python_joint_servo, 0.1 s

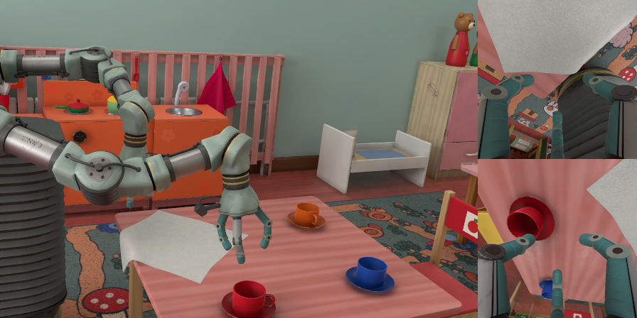R joints 64 37 -32 54 82 -121 -19, 634 -482 570, 16 -13 -98, 53 85 -3, 79, tips 0 -48 146, 41 23 147, -41 24 146. L joints 97 -5 -110 81 -103 86 -51, 461 -95 559, -3 2 -100, -31 -95 -1, 86, tips 0 54 147, 43 -25 147, -43 -25 147. Torso joints 19. Camera 160 -1449 1128, 40 87 -31, 92 -39 8
right.servo_j([1.124, 0.650, -0.567, 0.937, 1.427, -2.110, -0.339])
right.gripper.move(0.079)
right.move_thumb(0.000, -0.048, 0.146)
right.move_index(0.041, 0.023, 0.147)
right.move_middle(-0.041, 0.024, 0.146)
left.servo_j([1.693, -0.080, -1.924, 1.415, -1.800, 1.496, -0.883])
left.gripper.move(0.086)
left.move_thumb(0.000, 0.054, 0.147)
left.move_index(0.043, -0.025, 0.147)
left.move_middle(-0.043, -0.025, 0.147)
torso.move(0.019)

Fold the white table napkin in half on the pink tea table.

right.servo_j([1.147, 0.570, -0.578, 0.914, 1.440, -2.177, -0.029])
right.gripper.move(0.080)
right.move_thumb(0.000, -0.049, 0.146)
right.move_index(0.042, 0.024, 0.147)
right.move_middle(-0.041, 0.024, 0.147)
left.servo_j([1.693, -0.079, -1.923, 1.416, -1.801, 1.494, -0.880])
left.gripper.move(0.079)
left.move_thumb(0.000, 0.054, 0.146)
left.move_index(0.036, -0.021, 0.146)
left.move_middle(-0.037, -0.021, 0.146)
